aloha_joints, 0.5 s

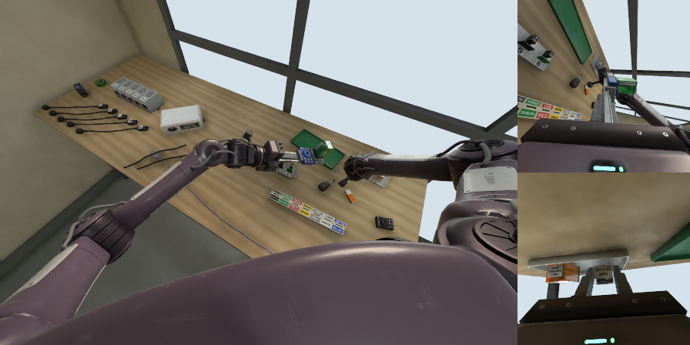R joints 55 59 -110 68 -17 -48 -27, 490 -601 811, 38 -69 -62, 87 49 0, 34. L joints 46 11 -66 79 -40 2 -60, 471 -225 1014, 3 -91 -41, -12 -41 91, 1. Torso joints 841. Base. Camera 124 -21 1537, 52 -13 -85, -24 -97 0
[0.798, 0.199, -1.146, 1.373, -0.696, 0.036, -1.042, 0.01, 0.967, 1.036, -1.913, 1.179, -0.299, -0.837, -0.463, 0.31, 0.841, 0.000, 0.000, 0.000]

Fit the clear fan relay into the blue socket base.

[0.795, 0.203, -1.143, 1.379, -0.693, 0.040, -1.042, 0.00, 1.177, 1.359, -1.818, 1.595, -0.536, -0.746, -0.422, 0.00, 0.840, 0.000, 0.000, 0.000]
